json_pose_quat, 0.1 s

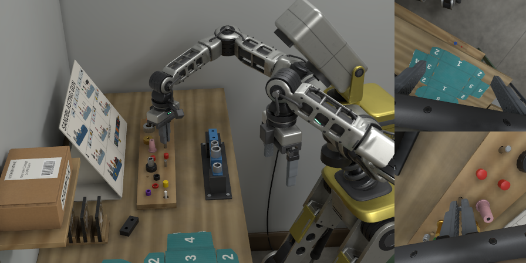R 453 -369 55, 0 0 -100, 83 56 0, 6. L 350 269 355, 0 0 -100, 0 100 0, 110. Camera 891 1368 1244, -25 -80 -55, -95 32 -3
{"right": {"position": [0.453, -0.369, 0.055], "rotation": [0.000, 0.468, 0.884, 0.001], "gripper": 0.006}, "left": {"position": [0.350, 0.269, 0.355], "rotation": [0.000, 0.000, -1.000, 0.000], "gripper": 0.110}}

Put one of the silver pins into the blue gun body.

{"right": {"position": [0.443, -0.365, 0.085], "gripper": 0.004}}
